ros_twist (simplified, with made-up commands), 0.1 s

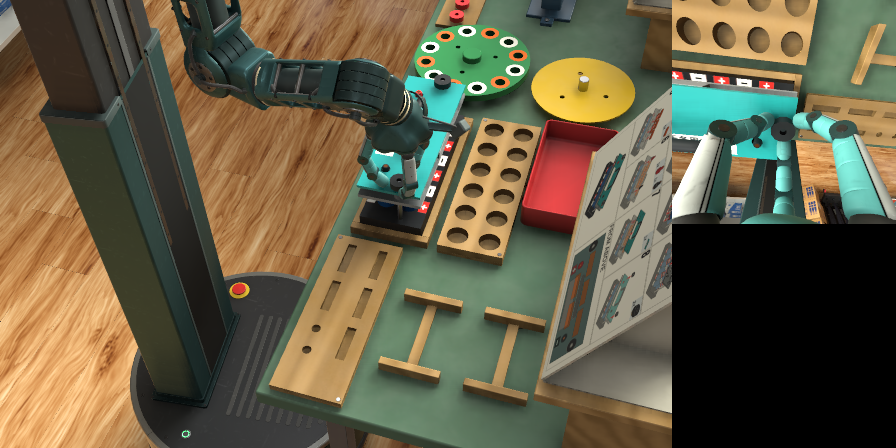R 363 -41 117, -1 0 -100, -51 -86 0, 29, tips 0 -22 153, 19 11 152, -21 12 152. Base. Camera 563 -1014 1114, -21 64 -74, 97 22 -8

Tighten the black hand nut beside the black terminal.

twist: {linear: {x: 0.001, y: 0.005, z: -0.001}, angular: {x: 0.00, y: -0.03, z: -2.10}}
gripper: {position: 0.011}
thumb: {thumb_x: 0.000, thumb_y: 0.069, thumb_z: -0.031}
index: {index_x: -0.083, index_y: -0.045, index_z: -0.045}
middle: {middle_x: 0.082, middle_y: -0.048, middle_z: -0.045}
cmd_vel: {linear: {x: 0.000, y: 0.000}, angular: {z: 0.00}}
